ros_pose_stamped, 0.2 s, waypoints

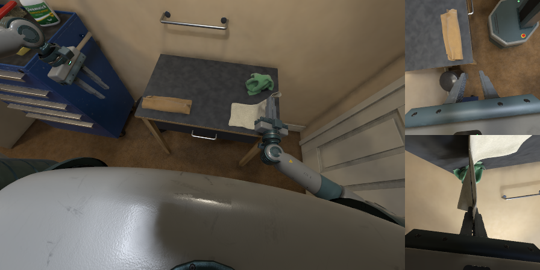R 577 -230 920, 100 -2 0, 1 96 29, 3. L 480 504 962, 8 -25 -97, -100 0 -8, 39. Base. Camera 113 11 1471, 41 6 -91, 15 -99 0
right_pose: {position: {x: 0.5770, y: -0.2304, z: 0.9205}, orientation: {x: 0.107, y: 0.697, z: 0.097, w: 0.702}}
right_gripper: {position: 0.0029}
left_pose: {position: {x: 0.4803, y: 0.5042, z: 0.9615}, orientation: {x: 0.698, y: -0.704, z: 0.116, w: 0.061}}
left_gripper: {position: 0.0389}
base: {forward: 0.0000, left: 0.0000, turn_left: 0.000}

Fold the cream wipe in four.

right_pose: {position: {x: 0.5770, y: -0.1972, z: 0.9528}, orientation: {x: 0.070, y: 0.702, z: 0.059, w: 0.706}}
right_gripper: {position: 0.0000}
left_pose: {position: {x: 0.4802, y: 0.5038, z: 0.9617}, orientation: {x: 0.698, y: -0.704, z: 0.116, w: 0.061}}
left_gripper: {position: 0.0395}
